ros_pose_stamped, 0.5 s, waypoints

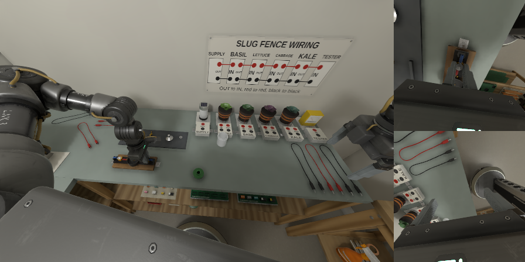R 428 -355 271, 0 0 -100, -100 -7 0, 110. L 376 334 53, 1 0 -100, -99 -17 -1, 16. Base. Camera 126 19 616, 64 16 -75, 24 -97 0
right_pose: {position: {x: 0.4283, y: -0.3545, z: 0.2708}, orientation: {x: -0.731, y: 0.682, z: 0.001, w: 0.002}}
right_gripper: {position: 0.1100}
left_pose: {position: {x: 0.3757, y: 0.3341, z: 0.0528}, orientation: {x: -0.765, y: 0.645, z: -0.004, w: 0.001}}
left_gripper: {position: 0.0162}
base: {forward: 0.0000, left: 0.0000, turn_left: 0.000}

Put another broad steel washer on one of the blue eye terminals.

right_pose: {position: {x: 0.4281, y: -0.3546, z: 0.2708}, orientation: {x: -0.731, y: 0.683, z: -0.001, w: 0.001}}
left_pose: {position: {x: 0.3758, y: 0.3340, z: 0.0520}, orientation: {x: -0.765, y: 0.644, z: 0.001, w: -0.002}}
left_gripper: {position: 0.0312}
base: {forward: 0.0003, left: 0.0000, turn_left: 0.001}
